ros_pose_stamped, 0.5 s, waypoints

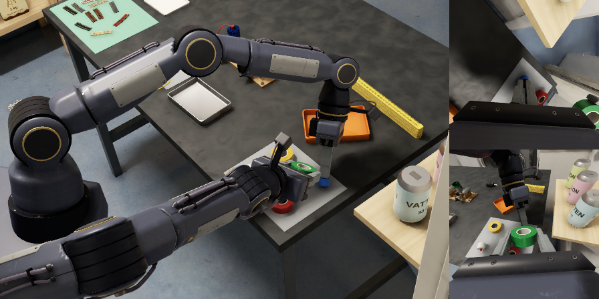R 540 336 126, 28 77 -57, 94 -33 1, 51. L 571 423 35, -3 -54 -84, 1 -84 54, 5. Camera 727 -487 1088, -27 64 -72, 95 28 -10
right_pose: {position: {x: 0.5404, y: 0.3357, z: 0.1262}, orientation: {x: -0.723, y: -0.514, z: -0.379, w: 0.262}}
right_gripper: {position: 0.0508}
left_pose: {position: {x: 0.5712, y: 0.4232, z: 0.0347}, orientation: {x: 0.959, y: -0.001, z: -0.014, w: 0.283}}
left_gripper: {position: 0.0046}

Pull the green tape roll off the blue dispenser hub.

right_pose: {position: {x: 0.5406, y: 0.3357, z: 0.1260}, orientation: {x: -0.723, y: -0.514, z: -0.380, w: 0.262}}
right_gripper: {position: 0.0410}
left_pose: {position: {x: 0.5710, y: 0.4236, z: 0.0334}, orientation: {x: 0.959, y: -0.002, z: -0.010, w: 0.284}}
left_gripper: {position: 0.0196}
